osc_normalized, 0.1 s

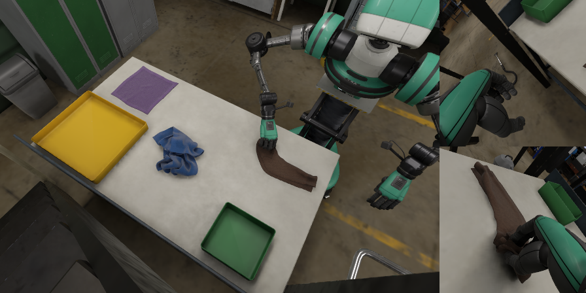R 462 -154 28, 7 7 -99, 71 69 10, 5, tips 16 40 123, 21 60 125, 4 60 125, -12 56 122, -28 58 109. L 480 295 150, -2 -1 -100, -100 0 2, 41, tips 15 -19 124, 21 -75 125, 4 -74 125, -13 -75 122, -28 -77 109. Base. Camera 1090 25 1044, -40 -30 -86, -62 79 1

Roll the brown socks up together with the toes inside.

[0.028, 0.025, 0.051, -0.103, 0.111, -0.005, 1.00, 0.000, 0.000, 0.000, 0.000, 0.000, 0.000, 0.000, 0.000, 0.000, 0.000, 0.000, 0.000, 0.000, 0.000, 0.000, 0.000, 0.000, 0.000, 0.000, 0.000, 0.000, 0.16, 0.000, 0.000, 0.000, 0.000, 0.000, 0.000, 0.000, 0.000, 0.000, 0.000, 0.000, 0.000, 0.000, 0.000, 0.000, 0.000, 0.000, 0.000]
